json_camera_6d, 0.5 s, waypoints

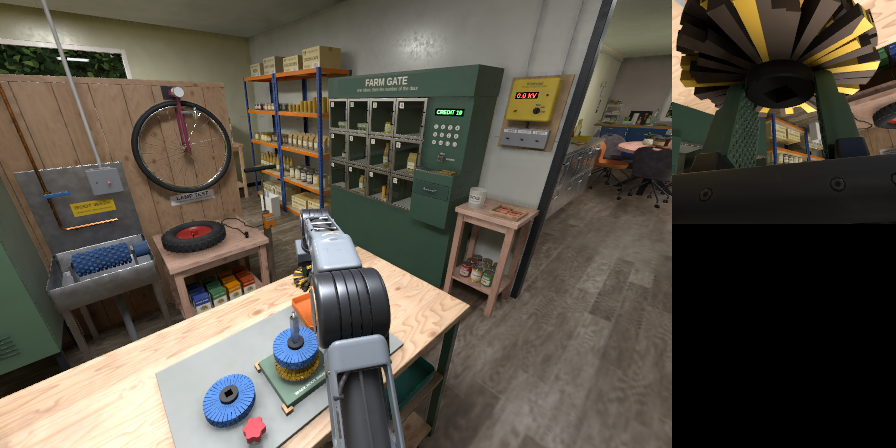R -69 130 821, -9 71 70, -97 10 -23, 41. Base. Camera 691, 0 -91 -40
{"arm": {"position": [-0.069, 0.130, 0.821], "rotation": [0.228, 0.699, -0.678, -0.969, 0.097, -0.226], "gripper": 0.041}, "base": [0.000, 0.000, 0.000]}

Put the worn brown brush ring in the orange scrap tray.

{"arm": {"position": [-0.049, 0.208, 0.944], "rotation": [0.152, 0.708, -0.690, -0.986, 0.064, -0.152], "gripper": 0.030}, "base": [0.000, 0.000, 0.000]}
